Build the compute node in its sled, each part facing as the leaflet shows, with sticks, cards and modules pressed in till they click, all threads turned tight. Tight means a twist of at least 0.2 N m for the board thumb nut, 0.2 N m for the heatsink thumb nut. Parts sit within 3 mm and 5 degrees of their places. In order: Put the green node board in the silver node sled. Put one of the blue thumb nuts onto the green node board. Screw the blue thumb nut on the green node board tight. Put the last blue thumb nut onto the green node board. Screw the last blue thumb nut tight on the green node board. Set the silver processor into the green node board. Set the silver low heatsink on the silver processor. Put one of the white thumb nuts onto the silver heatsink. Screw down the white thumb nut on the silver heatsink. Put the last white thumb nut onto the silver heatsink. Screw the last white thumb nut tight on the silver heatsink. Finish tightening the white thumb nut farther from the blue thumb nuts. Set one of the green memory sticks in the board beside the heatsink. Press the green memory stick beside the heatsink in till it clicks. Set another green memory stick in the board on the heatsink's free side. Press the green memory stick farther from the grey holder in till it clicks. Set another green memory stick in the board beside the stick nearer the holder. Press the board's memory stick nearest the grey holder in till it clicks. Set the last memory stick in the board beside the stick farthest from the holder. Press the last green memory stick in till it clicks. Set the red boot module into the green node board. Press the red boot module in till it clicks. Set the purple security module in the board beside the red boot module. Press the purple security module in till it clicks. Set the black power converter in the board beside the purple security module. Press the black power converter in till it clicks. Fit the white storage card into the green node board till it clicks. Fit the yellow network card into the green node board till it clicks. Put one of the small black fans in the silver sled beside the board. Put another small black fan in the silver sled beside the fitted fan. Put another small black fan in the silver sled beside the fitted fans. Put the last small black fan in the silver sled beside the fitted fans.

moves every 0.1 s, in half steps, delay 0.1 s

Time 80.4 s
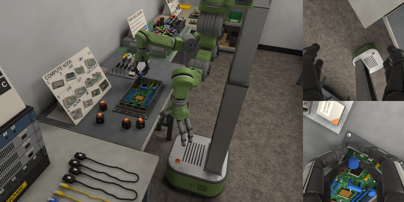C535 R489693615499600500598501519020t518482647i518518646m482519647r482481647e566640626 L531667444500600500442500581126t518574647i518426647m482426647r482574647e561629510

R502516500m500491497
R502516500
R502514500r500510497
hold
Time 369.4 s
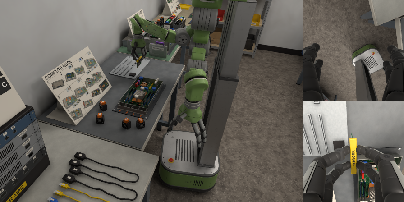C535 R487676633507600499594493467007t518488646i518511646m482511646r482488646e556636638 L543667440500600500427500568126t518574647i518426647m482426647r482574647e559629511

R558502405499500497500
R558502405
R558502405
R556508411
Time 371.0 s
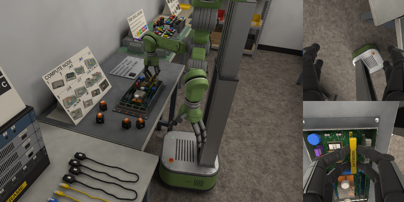C535 R508690596508600499594492468007t518488646i518511646m482511646r482488646e568648634 L543667440500600500427500568126t518574647i518426647m482426647r482574647e559629511

R501516503
R502510501
hold
hold
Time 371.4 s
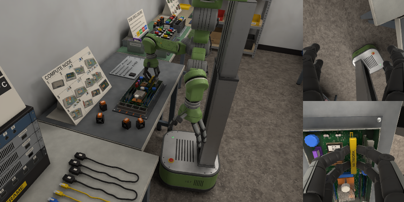C535 R508692596508600498594492468007t518488646i518511645m482511646r482488646e568649634 L543667440500600500427500568126t518574647i518426647m482426647r482574647e559629511

hold
R501512503499500497500
R501518503
R504524502498500495500
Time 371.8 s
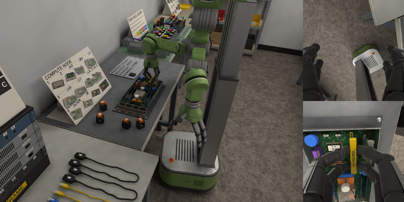C535 R508692596509600498594491468007t518488646i518511645m482511646r482488646e568649634 L543667440500600500427500568126t518574647i518426647m482426647r482574647e559629511

R504530502499500493500m500481492
R503534503499500493500
R505534504499500493500
R506530502
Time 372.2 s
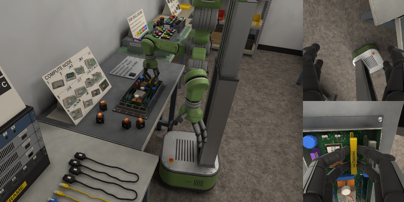C535 R507694596511599496594488468006t518489645i518512645m482511646r482489645e566650633 L544667440500600500427500568126t518574647i518426647m482426647r482574647e559629511

hold
hold
R506522502501500494500
R504514502498500490500
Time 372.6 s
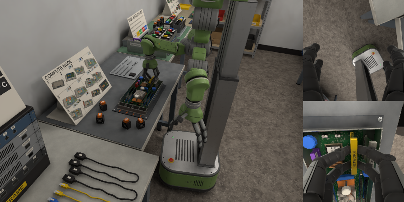C535 R507695597512599496594487468006t518490645i518512645m482511646r482489645e566650633 L544667441500600500427500568126t518574647i518426647m482426647r482574647e559629511

R504506502497500488500
R504502502498500488500t500508497i500486495m500485494r500513495
R502502501t500503499i500495498m500494498r500505498
R504502500499500497500t500499500i500500499m500500499r500499500
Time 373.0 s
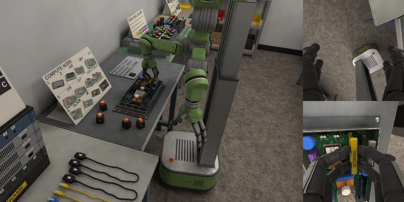C535 R507694597519598494593480469007t518490645i518513645m482512646r482489645e564648633 L543667440500600500427500568126t518574647i518426647m482426647r482574647e559629511

R504502500t500499500i500501500m500501500
Rt500498500i500501500m500501500r500499500
Ri500501500m500501500r500499500
Rr500499500
